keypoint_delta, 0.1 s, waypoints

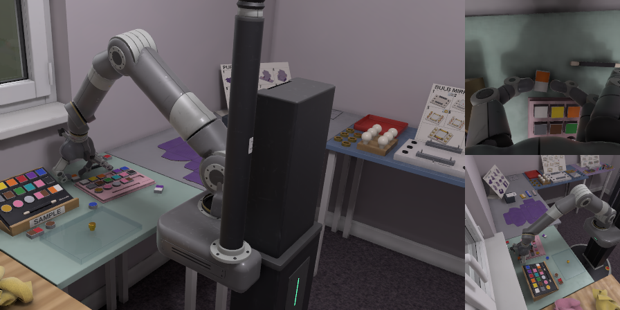R -508 742 1485, -19 95 25, 66 -6 75, 28, tips 0 -27 158, 30 125 157, 0 24 160, -30 125 157. Base. Camera 756, 3 39 92, 100 -7 0

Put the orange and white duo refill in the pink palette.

R500500500503499503497500496t500502500i500500500m500498500r500500500 B500500500
